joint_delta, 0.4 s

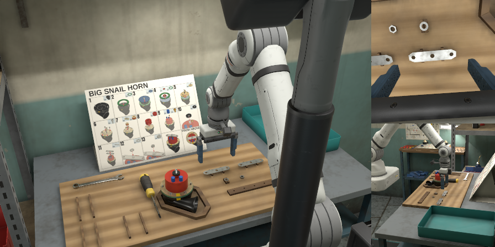R joints 5 37 103 0 41 -5, 594 -48 951, -1 1 -100, 1 100 1, 110. Torso joints 565. Base. Camera -400 420 1704, 82 -29 -50, -34 -94 -1

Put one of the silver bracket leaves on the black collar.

R501512500496486502500 B500500500
